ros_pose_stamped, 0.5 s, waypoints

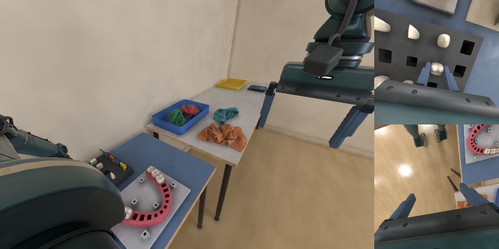R 417 6 493, 0 0 -100, 0 100 0, 110. L 134 687 58, 1 -18 -98, -100 -5 0, 30. Base. Camera 103 52 645, 70 49 -52, 58 -82 0
right_pose: {position: {x: 0.4167, y: 0.0058, z: 0.4933}, orientation: {x: 0.000, y: -1.000, z: 0.000, w: 0.000}}
right_gripper: {position: 0.1100}
left_pose: {position: {x: 0.1336, y: 0.6867, z: 0.0581}, orientation: {x: 0.723, y: -0.685, z: 0.064, w: 0.063}}
left_gripper: {position: 0.0296}
base: {forward: 0.0000, left: 0.0000, turn_left: 0.000}

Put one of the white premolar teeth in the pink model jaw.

left_pose: {position: {x: 0.1341, y: 0.6861, z: 0.0838}, orientation: {x: 0.723, y: -0.685, z: 0.064, w: 0.063}}
left_gripper: {position: 0.0249}
base: {forward: 0.0001, left: -0.0001, turn_left: 0.000}
